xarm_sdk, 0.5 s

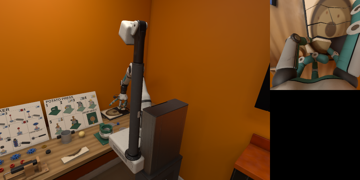R 600 -166 80, -3 14 -99, 60 -79 -13, 58, tips 0 -27 146, 112 -37 129, 29 40 147, -20 27 149, 20 7 93. Base. Camera -554 590 767, 74 -59 -34, -61 -79 5
arm.set_servo_cartesian([600.0, -166.1, 79.6, -172.6, -3.1, 36.5])
arm.set_gripper_position(310)
arm.move_thumb(0.0, -27.2, 145.5)
arm.move_index(111.6, -36.5, 129.3)
arm.move_middle(29.4, 40.4, 147.0)
arm.move_ring(-19.7, 26.8, 148.6)
arm.move_little(19.8, 6.5, 93.3)
base.move(0.0, 0.0, 0.0)

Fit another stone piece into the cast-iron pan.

arm.set_servo_cartesian([602.1, -176.3, 50.7, -172.6, -2.6, 34.0])
arm.set_gripper_position(230)
arm.move_thumb(0.0, -19.4, 142.6)
arm.move_index(111.8, -36.6, 129.1)
arm.move_middle(23.8, 32.9, 145.8)
arm.move_ring(-14.9, 21.2, 146.5)
arm.move_little(19.7, 6.5, 93.3)
base.move(0.0, 0.1, 0.0)
